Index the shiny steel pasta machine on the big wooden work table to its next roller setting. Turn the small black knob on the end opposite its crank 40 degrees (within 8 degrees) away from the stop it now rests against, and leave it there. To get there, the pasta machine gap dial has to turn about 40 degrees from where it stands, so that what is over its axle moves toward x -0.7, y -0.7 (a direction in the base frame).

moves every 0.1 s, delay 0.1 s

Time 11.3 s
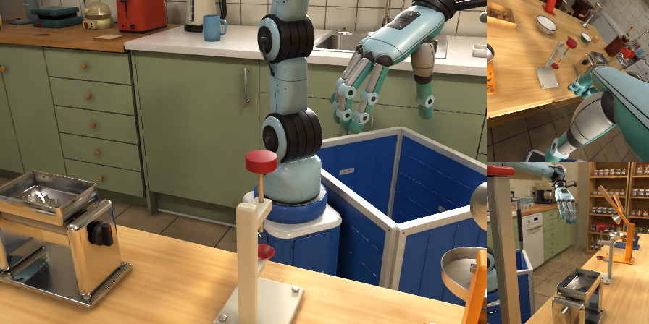C524 R556557422500600500408500462114t518487647i525624648m505625649r485625645l467623622e531486533

hold
Rm500498500
Ri497500500m500477498r500488501l500497501
Ri495500500m500448482r500451492l502474508
Ri494500499m502435454r502430465l507437495
Rm503453449r503440437l509428462
Rm502480463r503472444l505454445
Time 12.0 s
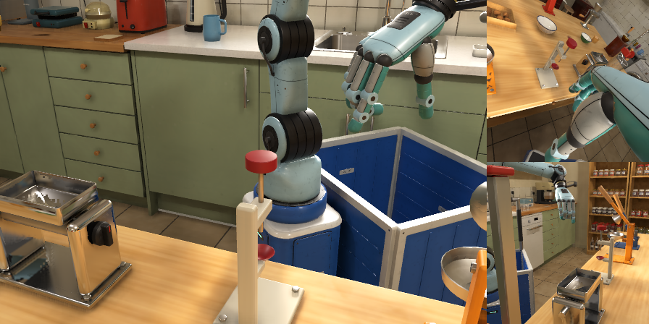C524 R556557422500600500408500462086t518487647i520621649m506562618r486563624l471576627e531486533

Rm501495485l502486455
Rm500498492l500502483
Ri499501500m500500495r500500498l501501493
R494500498501499501500t500503501i499498500m500500496r500500499l501500497
R485499496501497501500t500507501i500494500
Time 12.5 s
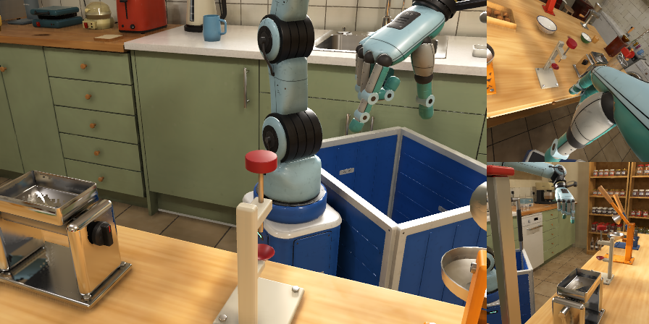C524 R556557422500600500408500462080t518487647i518619649m507552589r488548579l475547572e531486533

R472498492503495503500t500510501i500491500
R460497489504493504500t500511500i500490499
R450499486505492505500t500511500i500490500
R445499485504491505500t500511500i500490500
R442500484504490506500t500511500i500490500
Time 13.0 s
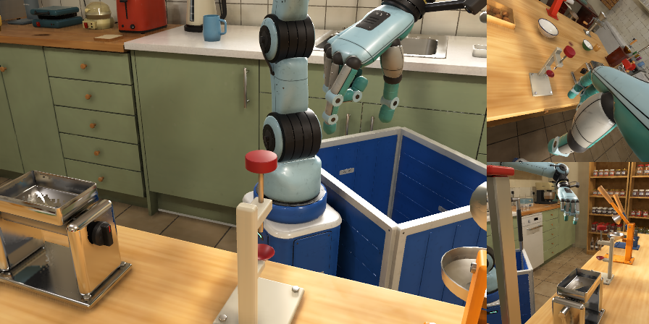C524 R540556418495600506412498453058t518502648i518605649m507552589r488548579l475546571e530486534

R441500484505490506500t500511500i500489500
R441502484505490506500t500511500i500489500
R441503485505490507500t500510500i500489500
R441504485504490507500t500510500i500490500
R441505485504490507500t500510500i500495500
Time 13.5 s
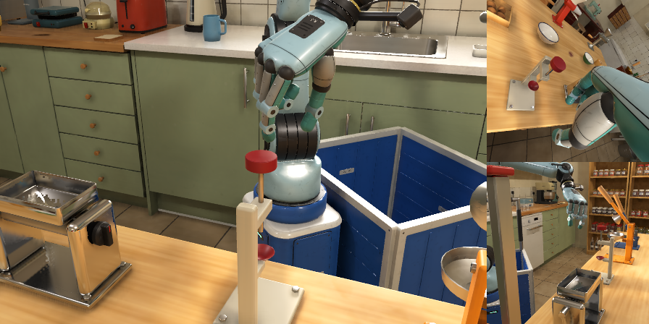C524 R513556411486598513420496439033t518519648i518588649m507551588r488548579l475546571e530486533

R441506485505490507500t500500499
R442507484505489507500t501507499i501489498m500500498r500500498l500500498
R442508484505489507500t500501500i500498500m500501500r500500499l500500499
R443510484505488507500t500503500r500500501l500500501
R443513485506488508500t500502500i499500500m500500501r500500501l500500501
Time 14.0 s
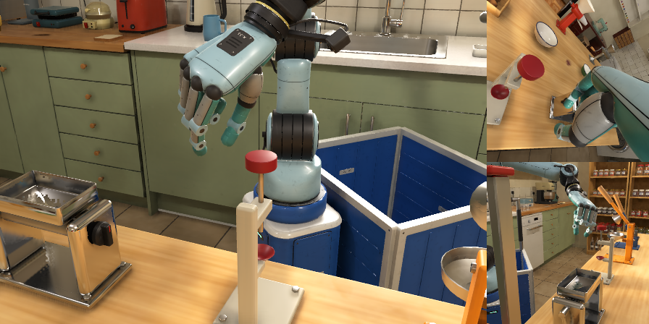C524 R486559404474595518432496427021t518527648i519580649m507552587r488548578l475546570e529486527

R444517484506487508500t500513498i501487497m500500498r500500498l500501498
R447520484507486509500t499500500i499501500m500500501r500500499l501500500
R452523485507485509500t499499501m500500501r500500501
R462524487507486508500r500500502
R473523489506487507500r500500501
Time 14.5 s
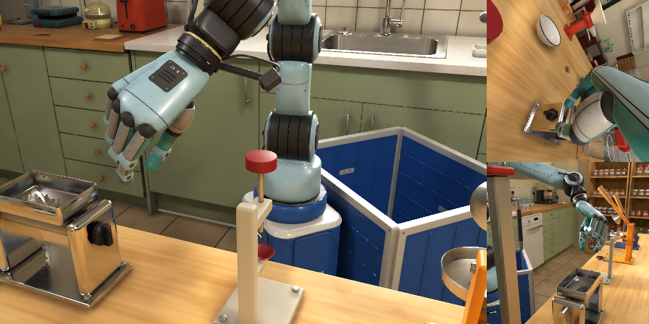C524 R461567398459589522449498414019t518529648i518581649m507552588r488548578l475546571e525488516

R484520492504490506500i500501500
R492516495503492505500
R497511497502495503500
R499505498501497502500
hold
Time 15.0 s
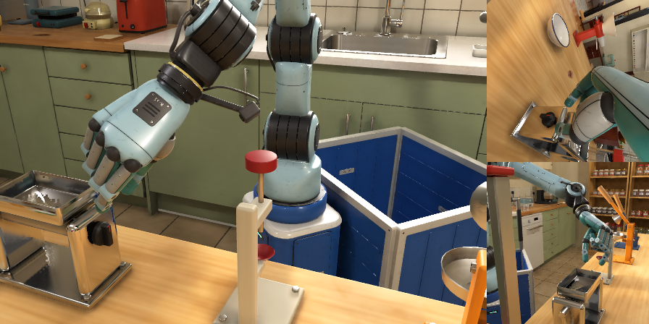C524 R455574395450584521461500408020t517529648i518582649m507552589r488548579l475546571e523489511

hold
hold
R499507500t501502500i500498500
R496516500t501505499i500497499m500500499r500500499
R494525500t501510498i501492498m500500497r500500497l500501498
R492528501t500501500i500499500m499500500r500501500l500500499
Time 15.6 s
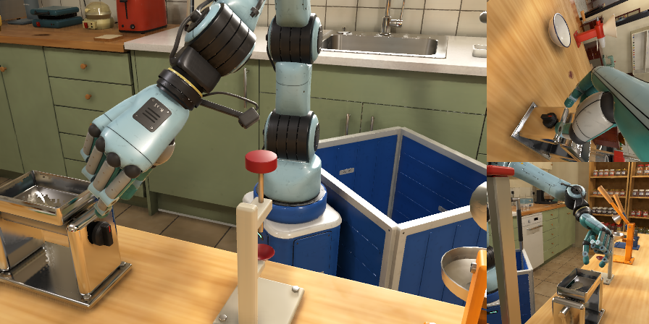C524 R454577394450584521462500408018t518531648i518581649m508552588r488548579l475546571e522490510

R492527502t500503499i500497500m500500499r500500499
R491524502t499495501i499503501m500500502r500500502l500500501
R493518502r500500501l500500501
R494512502
R497507502
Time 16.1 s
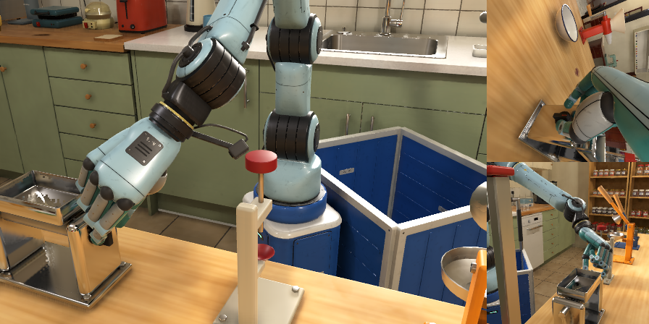C524 R451588395450584521462500408015t518532648i518580649m507552588r488548578l475547571e520492506

hold
R500500500
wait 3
Rt500503500i500499500
Rt500506500i500496500
hold
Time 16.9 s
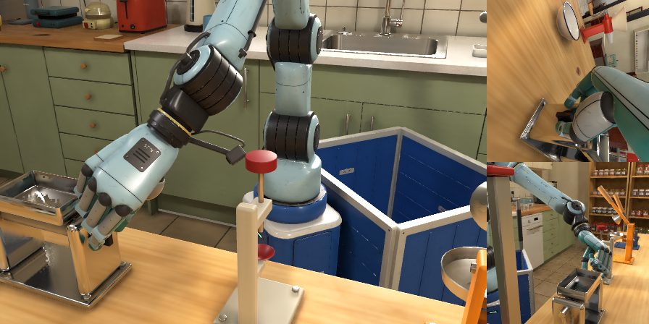C524 R450590395450584521462500408016t518531648i518580649m507552588r488548579l474547571e520492505

Rt500501500i500496500
Ri500496500
Rt500499499i500496500
Ri500495500
Ri500495500
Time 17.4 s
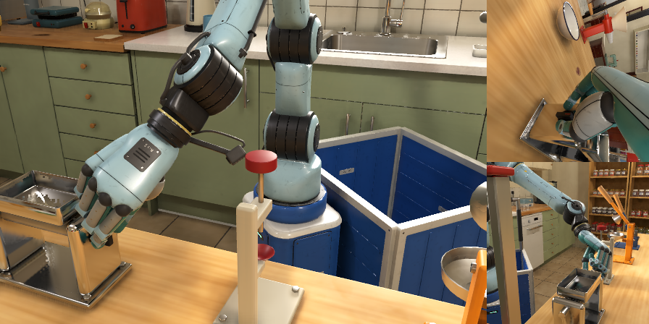C524 R450590395450584521462500408011t518534648i518574649m507552588r488548579l474547571e520492505

Ri500499500
Rt500505499i500496498m500500499r500500499l500500499
Rm500500496r500500496l501500497
hold
Rt500503500i501497499m500500496r500500496l501501497
Rm500500496r500500497l500500497
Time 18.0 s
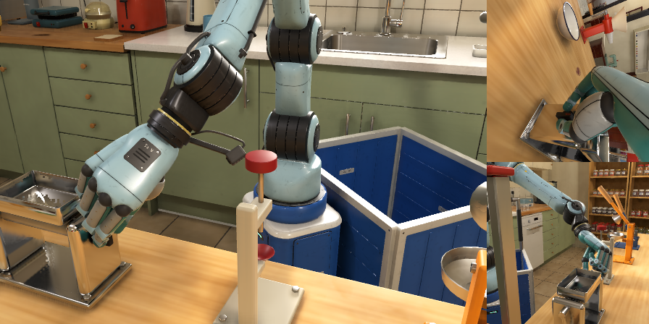C524 R450590395450584521462500408008t518536647i519571649m508552585r488548576l475547569e520492505

Rt500503500m500500496r500501497l500501497
Ri500496499m500500496r500501497
R499500501499500500500t500505499i500495499m500500497l500501498
R499500501496500502500t500506499i500494499m500500496r500501497l500501497
R500500503491500504500t500506498i501493498r499501497
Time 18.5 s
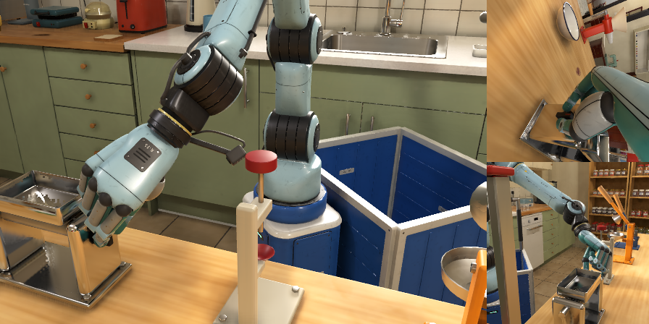C524 R450590395450584521462500408006t519537647i519570648m508552580r489549571l475548565e520492505

R500500504486500506500t500507498i501493498m500501497r499501497l500501498
R501500505482500507500m500501498l500501498
R501501505480500508500m500501498r500501498e508511522
R501502506479500509500r500502498e508516522
R501502506478500509500
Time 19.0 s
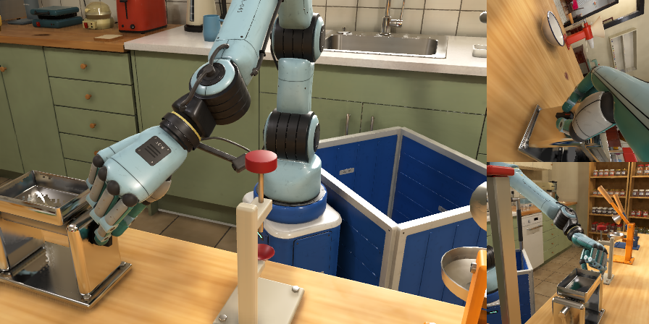C524 R450590395443582503463477410005t520538647i520569649m508553576r488550568l474550561e522494513

R501503505478500509500
R500503505478500509500
R500503504479500509500
R500503504482500508500
R500503503487500506500
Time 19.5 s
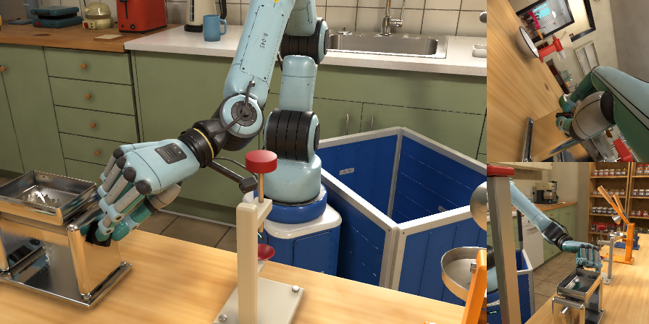C524 R451590396432570478468444423004t520539647i520569649m508554575r488551566l474550561e525504521

R500502502492500503500
hold
hold
hold
R500501500
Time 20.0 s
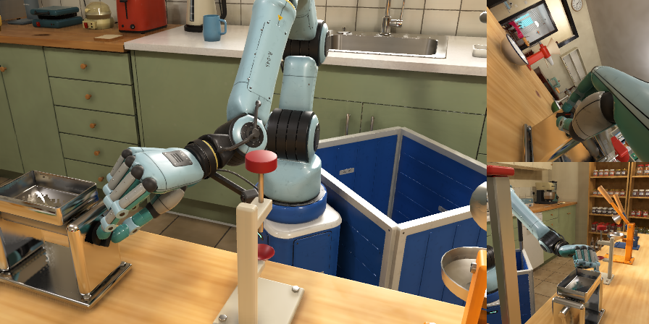C524 R451590396429563469471434431004t520540647i520569649m508553575r488551566l474550561e526508521

R501501500t498499500i499501499m500500502r500499502l501499502
R503501499t498488501i499514501m500496505r500499505l500499504
R504500499t498481501i498523501m500499511r500496508l501498508
R508495501t499482501i499521501m500499510r500498509l500498505
R512488504l500499503
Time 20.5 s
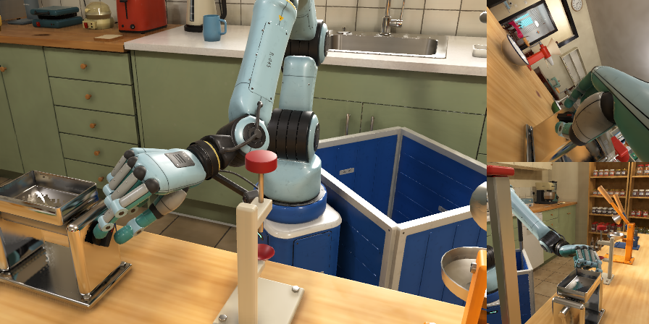C524 R452590396429563470471434431023t518527648i518585649m508551583r488548573l474548566e526508521

R518478508m499500504r500500503l500500502
R521471510r500500502
R522463511l501500502
R521459510
R518457510
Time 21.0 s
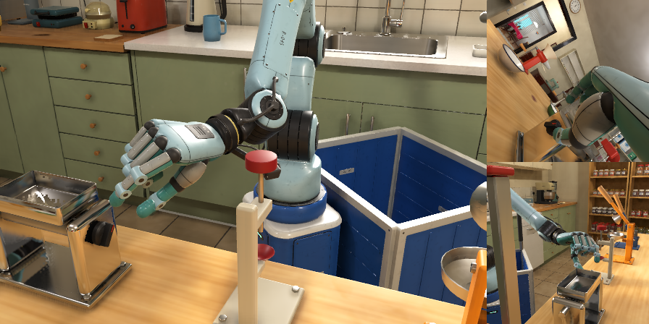C524 R460578400429563469471434431034t517520648i518592649m507551589r488548579l474547570e529505530

R516458509l501499501
R512464507
R509472505
R505483503
hold
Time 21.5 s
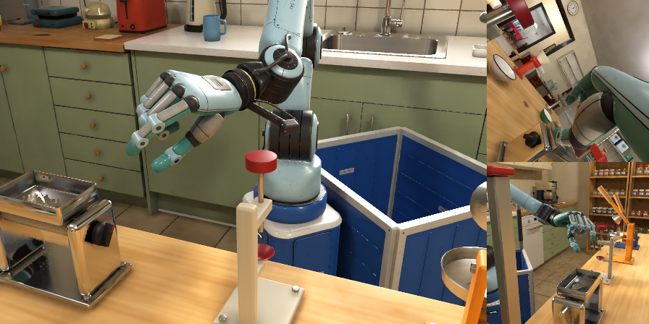C524 R466562403429563469471434431034t517520648i518592649m507551589r488548579l475546571e531501542

hold
hold
hold
hold
hold
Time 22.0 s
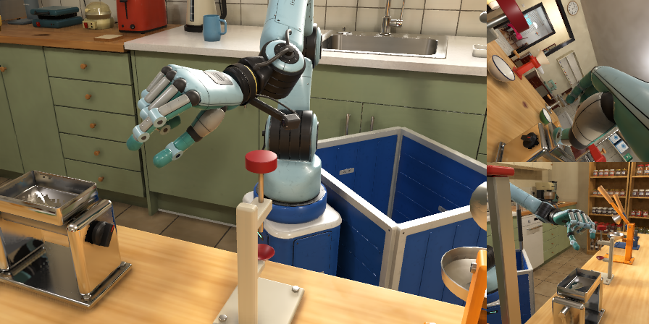C524 R467561403429563469471434431034t517520648i518592649m507551589r488548579l475546571e532500543

hold
hold
hold
hold
hold
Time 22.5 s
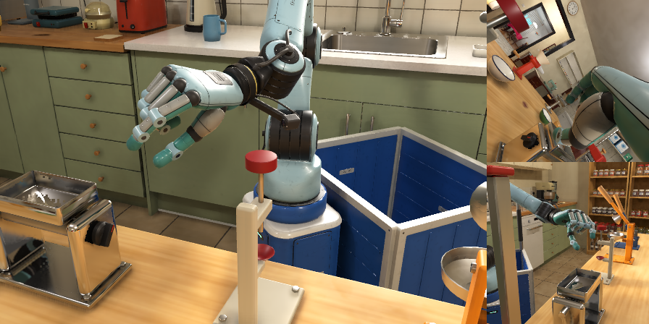C524 R467561403429563469471434431034t517520648i518592649m507551589r488548579l475546571e532500543

done
